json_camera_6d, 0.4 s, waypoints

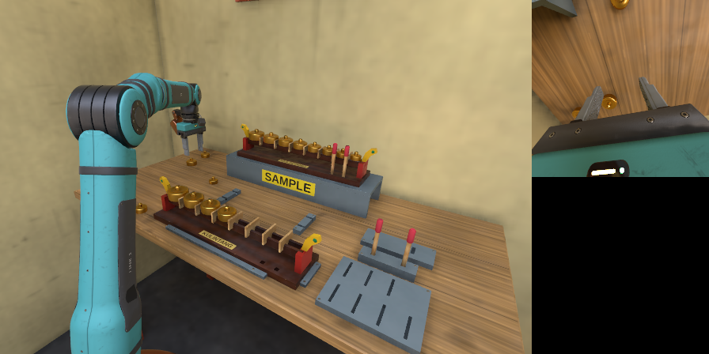R -299 -111 1163, -1 91 41, -57 33 -76, 64. Base. Camera 479, 1 -91 -41
{"arm": {"position": [-0.299, -0.111, 1.163], "rotation": [0.825, 0.237, -0.513, -0.565, 0.330, -0.756], "gripper": 0.064}, "base": [0.000, 0.000, 0.000]}

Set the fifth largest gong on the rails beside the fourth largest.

{"arm": {"position": [-0.339, -0.109, 1.266], "rotation": [0.825, 0.242, -0.510, -0.564, 0.332, -0.756], "gripper": 0.064}, "base": [0.000, 0.000, 0.000]}
